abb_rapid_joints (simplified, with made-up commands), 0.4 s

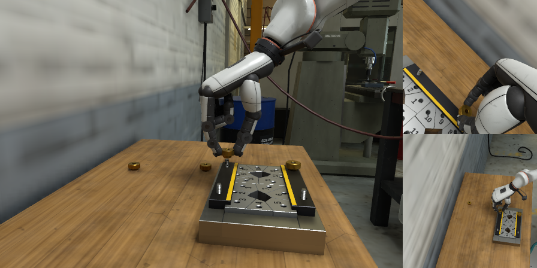R joints 7 -5 125 22 31 -53, 569 11 92, 2 1 -100, 97 25 2, 9, tips 23 44 176, 24 85 178, 9 64 89, -14 61 80, -31 59 73. Torso joints 455. Base. Camera 520 618 243, 16 -97 -20, -99 -16 1
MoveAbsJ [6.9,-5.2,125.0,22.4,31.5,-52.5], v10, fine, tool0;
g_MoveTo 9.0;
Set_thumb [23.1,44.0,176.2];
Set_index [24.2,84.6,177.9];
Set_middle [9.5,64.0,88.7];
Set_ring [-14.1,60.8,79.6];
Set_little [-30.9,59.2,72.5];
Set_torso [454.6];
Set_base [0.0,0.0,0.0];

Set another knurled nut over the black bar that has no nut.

MoveAbsJ [6.9,-4.5,125.7,24.2,30.0,-53.8], v30, fine, tool0;
g_MoveTo 0.0;
Set_thumb [27.1,71.1,167.1];
Set_index [27.2,58.7,167.9];
Set_middle [9.4,64.0,88.5];
Set_ring [-14.3,61.3,79.2];
Set_little [-30.2,58.7,72.5];
